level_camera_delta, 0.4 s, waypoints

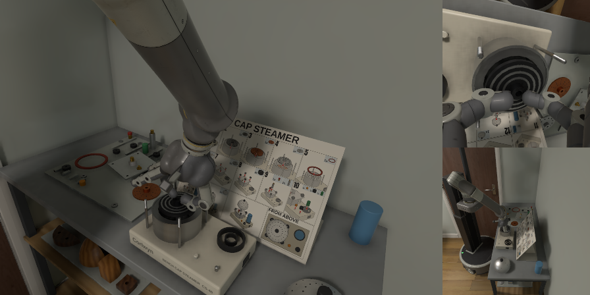R -74 409 519, -22 94 25, -86 -31 41, 11, tips 0 -16 156, 30 108 171, 0 18 164, -30 108 171. Base. Camera 1342, 3 45 89, 100 -7 0

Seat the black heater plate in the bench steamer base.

R500507500500500500490t500515493i500500500m500465469r500500500 B500500499
